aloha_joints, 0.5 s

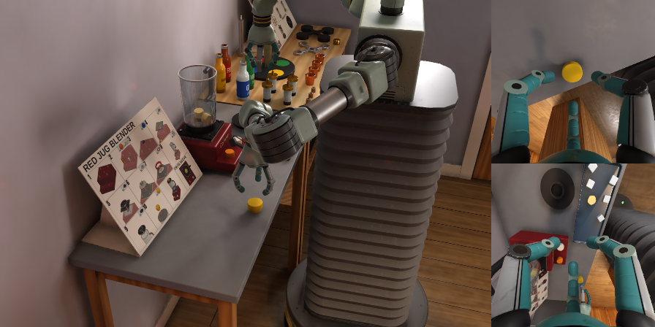R joints 107 37 -103 119 -110 97 75, 425 -149 281, 0 0 -100, -90 44 0, 47, tips 0 -31 147, 28 16 147, -27 16 147. L joints 76 60 -104 129 -139 89 -43, 348 273 90, 0 0 -100, 0 -100 0, 64, tips 0 40 146, 35 -20 147, -34 -20 146. Torso joints 467. Base. Camera 57 1598 1084, 19 -81 -56, -97 -23 0
[1.320, 1.043, -1.814, 2.248, -2.425, 1.550, -0.747, 0.45, 0.000, 0.040, 0.146, 0.035, -0.020, 0.147, -0.034, -0.020, 0.146, 1.866, 0.651, -1.798, 2.072, -1.913, 1.702, 1.317, 0.33, 0.000, -0.031, 0.147, 0.028, 0.016, 0.147, -0.027, 0.016, 0.147, 0.467, 0.000, 0.000, 0.000]

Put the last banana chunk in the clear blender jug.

[1.321, 1.042, -1.815, 2.246, -2.425, 1.551, -0.747, 0.45, 0.000, 0.039, 0.146, 0.034, -0.020, 0.146, -0.035, -0.020, 0.146, 1.674, 0.832, -1.946, 2.293, -2.180, 1.546, 1.304, 0.33, 0.000, -0.032, 0.147, 0.027, 0.016, 0.146, -0.027, 0.016, 0.147, 0.467, 0.000, 0.000, 0.000]
